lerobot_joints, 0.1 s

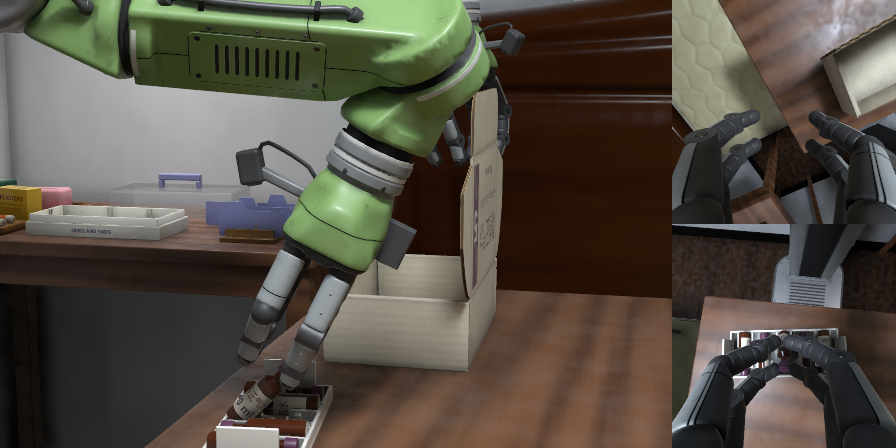R joints -14 -4 58 30 126 143 40, 406 -104 61, -44 -6 -90, -13 99 0, 1, tips 18 -10 145, 18 7 144, -18 12 146, -18 -12 146. L joints 34 -11 73 44 51 -128 74, 468 432 169, 10 -5 -99, -49 -87 0, 52, tips 18 34 147, 18 -34 147, -18 -34 146, -18 34 147. Torso joints 782. Base. Camera 661 -846 286, -26 95 -16, 96 27 0
{"right_j1.pos": -14.0, "right_j2.pos": -3.9, "right_j3.pos": 58.4, "right_j4.pos": 30.4, "right_j5.pos": 126.4, "right_j6.pos": 143.4, "right_j7.pos": 40.2, "right_grip.pos": 1, "right_thumb_x.pos": 18.4, "right_thumb_y.pos": -10.1, "right_thumb_z.pos": 145.0, "right_index_x.pos": 18.4, "right_index_y.pos": 7.2, "right_index_z.pos": 144.4, "right_middle_x.pos": -18.4, "right_middle_y.pos": 11.6, "right_middle_z.pos": 146.0, "right_ring_x.pos": -18.4, "right_ring_y.pos": -11.8, "right_ring_z.pos": 146.0, "left_j1.pos": 34.2, "left_j2.pos": -10.9, "left_j3.pos": 72.5, "left_j4.pos": 43.7, "left_j5.pos": 51.4, "left_j6.pos": -128.0, "left_j7.pos": 73.7, "left_grip.pos": 41, "left_thumb_x.pos": 18.3, "left_thumb_y.pos": 34.2, "left_thumb_z.pos": 146.8, "left_index_x.pos": 18.4, "left_index_y.pos": -34.1, "left_index_z.pos": 146.7, "left_middle_x.pos": -18.4, "left_middle_y.pos": -33.8, "left_middle_z.pos": 146.4, "left_ring_x.pos": -18.4, "left_ring_y.pos": 33.8, "left_ring_z.pos": 146.6, "t1.pos": 781.6, "forward.pos": 0.0, "left.pos": 0.0, "turn_left.pos": 0.0}

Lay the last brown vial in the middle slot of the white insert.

{"right_j1.pos": -13.9, "right_j2.pos": -1.0, "right_j3.pos": 53.5, "right_j4.pos": 31.1, "right_j5.pos": 128.7, "right_j6.pos": 140.4, "right_j7.pos": 42.4, "right_grip.pos": 0, "right_thumb_x.pos": 18.4, "right_thumb_y.pos": -0.1, "right_thumb_z.pos": 140.0, "right_index_x.pos": 18.4, "right_index_y.pos": -6.8, "right_index_z.pos": 137.4, "right_middle_x.pos": -18.4, "right_middle_y.pos": -6.4, "right_middle_z.pos": 137.0, "right_ring_x.pos": -18.4, "right_ring_y.pos": 6.2, "right_ring_z.pos": 137.0, "left_j1.pos": 34.2, "left_j2.pos": -10.9, "left_j3.pos": 72.6, "left_j4.pos": 43.7, "left_j5.pos": 51.4, "left_j6.pos": -128.1, "left_j7.pos": 73.7, "left_grip.pos": 42, "left_thumb_x.pos": 18.3, "left_thumb_y.pos": 34.4, "left_thumb_z.pos": 146.7, "left_index_x.pos": 18.4, "left_index_y.pos": -34.2, "left_index_z.pos": 146.7, "left_middle_x.pos": -18.4, "left_middle_y.pos": -34.4, "left_middle_z.pos": 146.4, "left_ring_x.pos": -18.4, "left_ring_y.pos": 34.4, "left_ring_z.pos": 146.5, "t1.pos": 781.6, "forward.pos": -0.1, "left.pos": -0.2, "turn_left.pos": 0.0}
